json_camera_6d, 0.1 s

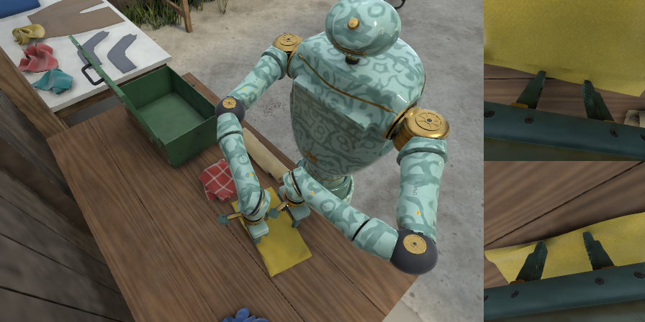R 33 227 864, 1 59 81, -42 -73 54, 56. L 159 183 897, 3 59 80, -42 -72 55, 56. Base. Camera 863, -2 -59 -81
{"right": {"position": [0.033, 0.227, 0.864], "rotation": [-0.905, 0.349, -0.242, -0.424, -0.727, 0.540], "gripper": 0.056}, "left": {"position": [0.159, 0.183, 0.897], "rotation": [-0.906, 0.356, -0.229, -0.422, -0.722, 0.548], "gripper": 0.056}, "base": [0.000, 0.000, 0.000]}

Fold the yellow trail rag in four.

{"right": {"position": [0.034, 0.229, 0.869], "rotation": [-0.905, 0.349, -0.242, -0.425, -0.727, 0.540], "gripper": 0.056}, "left": {"position": [0.161, 0.186, 0.902], "rotation": [-0.906, 0.356, -0.229, -0.422, -0.723, 0.547], "gripper": 0.056}, "base": [0.000, 0.000, 0.000]}
